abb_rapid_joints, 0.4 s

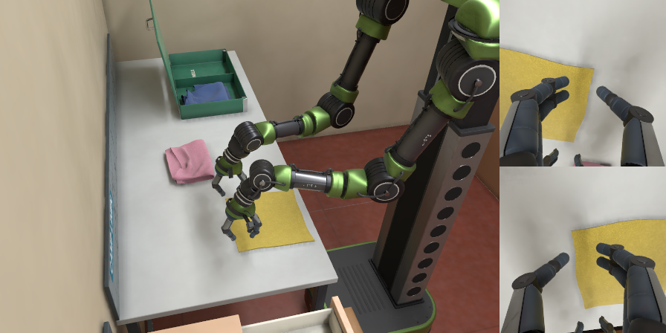R joints -16 13 85 -13 -63 -159, 592 -100 865, -5 0 -100, -100 6 5, 40, tips 0 -29 146, 12 28 146, -12 28 146. L joints -16 14 83 -14 -63 -157, 599 99 865, -5 0 -100, 100 8 -5, 40, tips 0 29 146, 12 -28 147, -12 -28 147. Torso joints 698. Base. Camera 814 1033 1953, -19 -74 -65, -97 24 1
T_ROB_R: MoveAbsJ [-15.6,13.3,84.6,-12.9,-62.7,-159.0], vmax, fine, tool0;
T_ROB_R: g_MoveTo 39.6;
T_ROB_R: Set_thumb [0.0,-28.8,145.7];
T_ROB_R: Set_index [11.5,27.9,146.4];
T_ROB_R: Set_middle [-11.5,27.8,146.4];
T_ROB_L: MoveAbsJ [-15.6,14.4,83.0,-13.9,-62.5,-157.1], vmax, fine, tool0;
T_ROB_L: g_MoveTo 40.2;
T_ROB_L: Set_thumb [0.0,29.3,145.9];
T_ROB_L: Set_index [11.5,-28.2,146.7];
T_ROB_L: Set_middle [-11.5,-27.7,146.7];
Set_torso [697.6];
Set_base [0.0,0.0,0.0];

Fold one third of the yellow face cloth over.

T_ROB_R: MoveAbsJ [-15.6,13.0,83.2,-13.1,-61.1,-158.6], vmax, fine, tool0;
T_ROB_R: g_MoveTo 39.7;
T_ROB_R: Set_thumb [0.0,-29.0,145.7];
T_ROB_R: Set_index [11.5,28.0,146.3];
T_ROB_R: Set_middle [-11.5,27.9,146.3];
T_ROB_L: MoveAbsJ [-15.9,14.2,81.5,-14.3,-61.0,-156.4], vmax, fine, tool0;
T_ROB_L: Set_thumb [0.0,28.7,145.9];
T_ROB_L: Set_index [11.5,-28.4,146.8];
T_ROB_L: Set_middle [-11.5,-27.5,146.6];
Set_base [0.0,-0.2,0.0];
